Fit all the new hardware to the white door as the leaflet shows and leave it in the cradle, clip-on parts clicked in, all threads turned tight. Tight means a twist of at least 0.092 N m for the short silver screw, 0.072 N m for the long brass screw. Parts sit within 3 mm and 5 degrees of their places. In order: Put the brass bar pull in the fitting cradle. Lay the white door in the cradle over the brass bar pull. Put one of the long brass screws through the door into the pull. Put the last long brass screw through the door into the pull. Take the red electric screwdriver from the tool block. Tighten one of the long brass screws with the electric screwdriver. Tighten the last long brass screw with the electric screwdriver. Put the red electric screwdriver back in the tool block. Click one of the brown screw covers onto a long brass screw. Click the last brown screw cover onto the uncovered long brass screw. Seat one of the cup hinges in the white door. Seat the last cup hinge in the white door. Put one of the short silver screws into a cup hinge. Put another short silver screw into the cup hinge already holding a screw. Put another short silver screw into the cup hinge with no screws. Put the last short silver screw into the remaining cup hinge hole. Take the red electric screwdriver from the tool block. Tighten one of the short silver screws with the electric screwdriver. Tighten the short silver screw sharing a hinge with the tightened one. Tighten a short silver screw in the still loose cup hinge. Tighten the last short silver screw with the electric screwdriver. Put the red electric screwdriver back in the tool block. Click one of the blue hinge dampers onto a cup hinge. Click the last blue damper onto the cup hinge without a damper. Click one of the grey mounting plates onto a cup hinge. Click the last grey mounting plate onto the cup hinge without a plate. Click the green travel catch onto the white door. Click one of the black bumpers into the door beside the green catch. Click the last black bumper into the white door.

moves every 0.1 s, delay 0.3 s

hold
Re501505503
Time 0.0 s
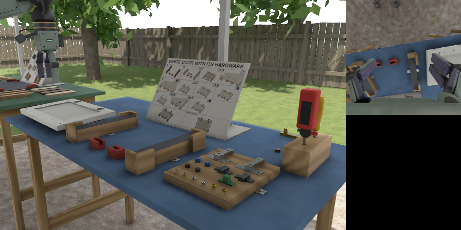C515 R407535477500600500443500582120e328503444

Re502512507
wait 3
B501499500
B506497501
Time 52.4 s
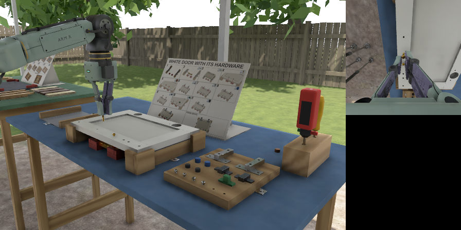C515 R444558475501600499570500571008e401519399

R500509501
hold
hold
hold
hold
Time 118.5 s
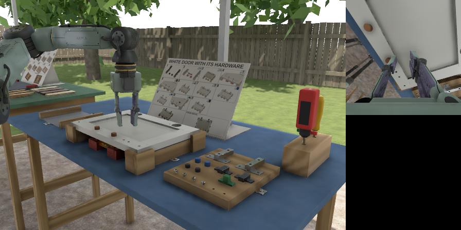C515 R471566468499600498595502530032e387508496

R538503487500518499500e542508497
R539503487500518499500e541506494
R538502487499517500500e540506492
R538502487499518499500e540507490
R539502487500518499500e539507488
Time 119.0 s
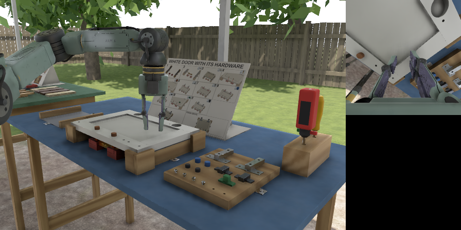C515 R492567461498600498600501495032e411511495

R538502487500517499500e537506486
R538502487500518499500e537507484
R539503487500518499500e536507482
R539503487500518499500e536507480
R537503487500518499500e533507479
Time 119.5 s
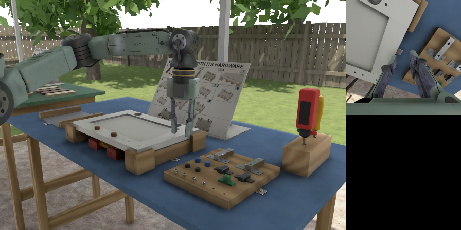C515 R513568454498600498593501463032e433515488

R532506489500517499500e530508480
R526511491500515499500e522509484
R519516495500509499500e514510490
R513521496500504499500e510511494
R507523498e506511498
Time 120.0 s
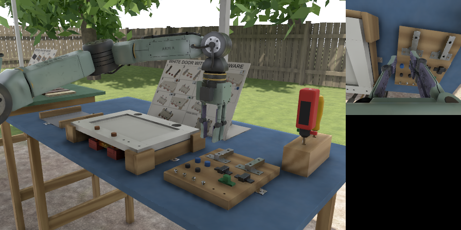C515 R532571447497600498575501434032e450519477

R503521500e500511502
R501512500e499506502
hold
R499500500
hold
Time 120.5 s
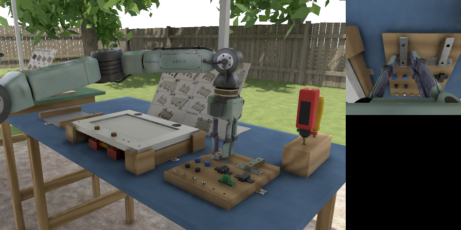C515 R537581446497600498571501430032e453524476

hold
hold
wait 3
R500499500499500500500
R500499500499500500477
R500499500
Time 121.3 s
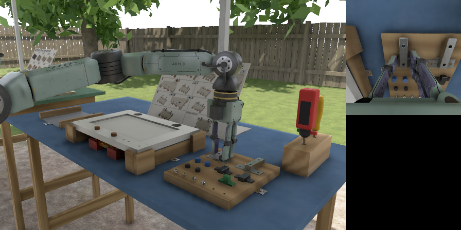C515 R537582446497600498571500430032e453524476

hold
hold
hold
hold
R500499500
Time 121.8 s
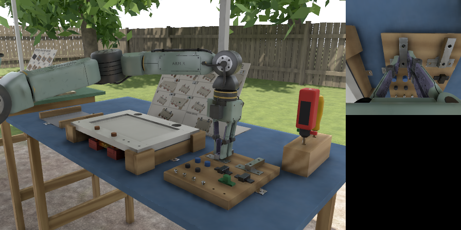C515 R537581446497600497571500430018e453524476

R500492500
R500484500
R499476501
R497471504
R487471516e486483508
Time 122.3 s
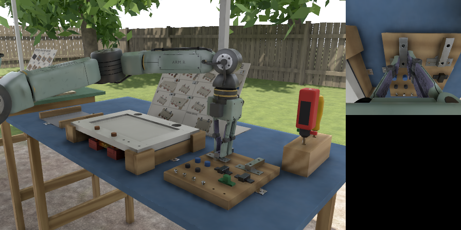C515 R537578446497600497571500430017e453523476

R477473528e475483517
R470483537500500500500e468490523
R467494541500500500500e464497525
R466498542500500500500e461500525
R465498543e461500522
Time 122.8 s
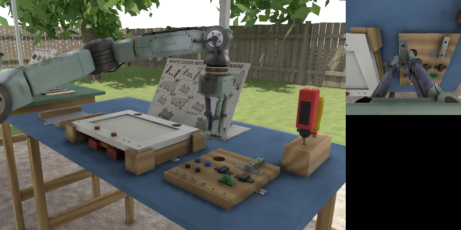C515 R528564457498600498571500430017e443516482

R466498542e462499518
R466498543e462500516
R466497543501500500500e463501514
R465498543e463502512
R465498543e464503510
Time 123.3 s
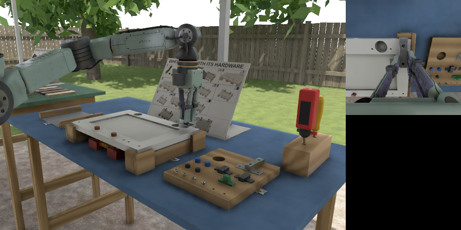C515 R509563480499600498571499430017e421516493

R465498543e465500507
R466498542501500500500e467500505
R466497543e468502504
R467497542e472502503
R466498543e474503502
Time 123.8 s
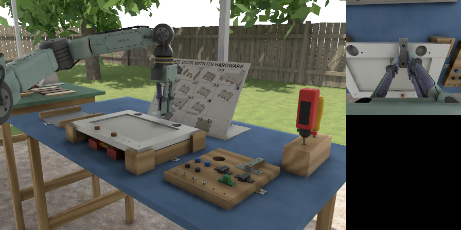C515 R488562506500600499571500430017e401517498

R466499541e476503501
R471501536501500499500e478502500
R480508525
R490515513
R497512505
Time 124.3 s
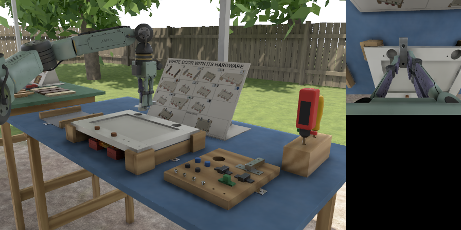C515 R472561526500600499571499430017e387518499

R499504501
hold
hold
hold
hold
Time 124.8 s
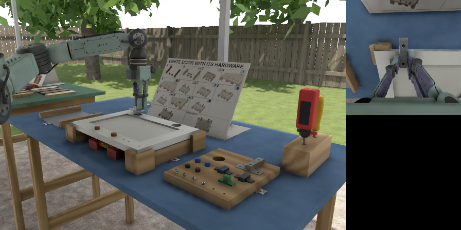C515 R469566529500600500571500430017e385521500

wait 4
R501501499
R501503499
R500504500
R500504500
R500504500
R500504500
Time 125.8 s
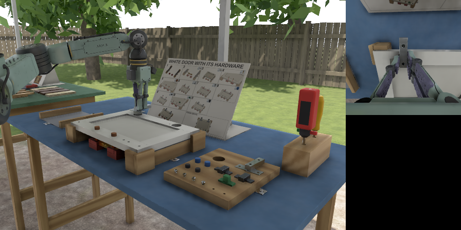C515 R469567529500600500571500430017e385522500

R500504500
R500504500
R500505500
hold
R500501500
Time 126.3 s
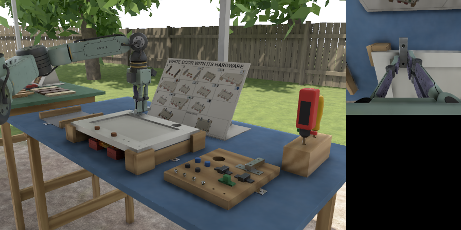C515 R470569529500600500571500430017e385523500

hold
hold
R500499500
R500499500500500500512
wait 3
R500498500
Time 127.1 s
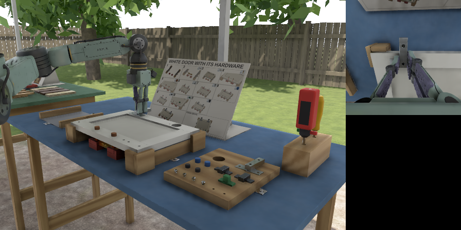C515 R470570529500600500571500430020e385523500

R500490500e502492499
R501483498e503488498
R507485491e505490498
R515493482500500500503
R524499472500500501500
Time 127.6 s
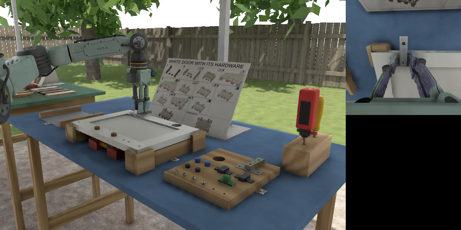C515 R470567529500600500571500430030e385521500

R530501464e523498500
R534502460e526497499
R534502460e528497498
R533503460499500500500e530499497
R532502461e531500496
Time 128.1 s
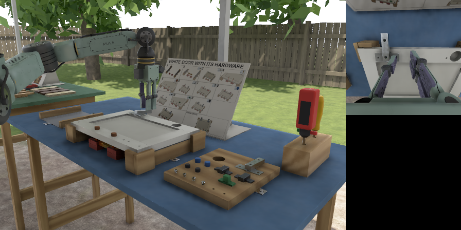C515 R481564515499600500571500430033e395519500

R534502460499500500500e533499494
R534502461e534498492
R533502461e536498490
R533502461e536500489
R534502460500500500500e536501487
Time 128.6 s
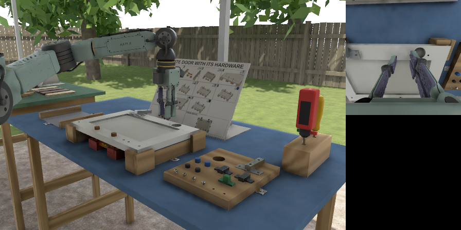C515 R500566493499600499571500430033e413518497

R533503461e537499484
R533503460499500500500e537500482
R533502460e537501480
R534502460e537501477
R534502460e537501474
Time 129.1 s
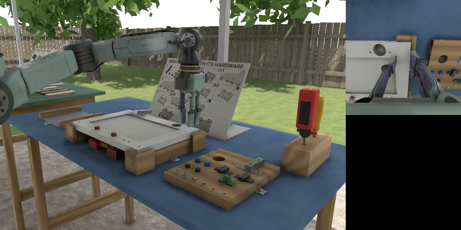C515 R520567469498600499571500430033e433518489

R534502460e536503472
R532502461500500500500e535502469
R532502461e534502466
R533502461e533503463
R531506464e530505463
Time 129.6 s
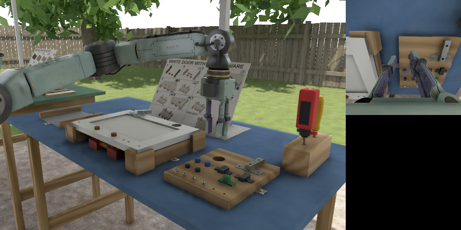C515 R536568450498600498571500430033e454519474

R528511468e526508465
R520517477e518511476
R511521488499500499500e509511490
R505523495e503511499
R502521499e502511502
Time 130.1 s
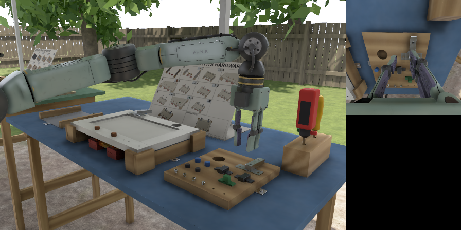C515 R553572430497600498571501430033e469522455

R500513500e500505503
R500505500500500500500e499501501
R500499501
hold
hold
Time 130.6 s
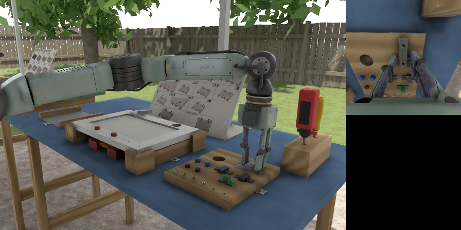C515 R555582428497600497571500430033e470526454

hold
hold
hold
hold
R500500500500500500476
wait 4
